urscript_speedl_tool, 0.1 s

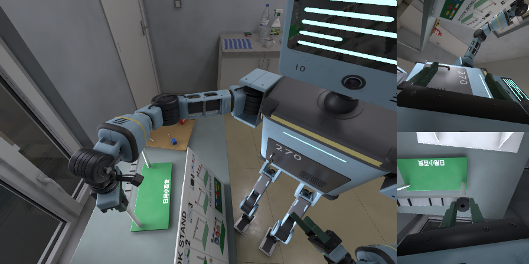R -256 549 241, -1 100 1, 26 1 -96, 29. L 325 638 218, -62 -28 73, -13 -89 -45, 110. Base. Camera 773, -2 71 71, 100 3 0

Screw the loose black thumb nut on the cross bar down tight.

speedl(in_tool([-0.004, -0.002, -0.002, -0.01, -0.02, 2.18]), a=5) # right
rq_move(255) # right
speedl(in_tool([0.000, 0.000, 0.000, 0.00, 0.00, 0.00]), a=5) # left
rq_move(0) # left
set_base([0.000, 0.000, 0.00])
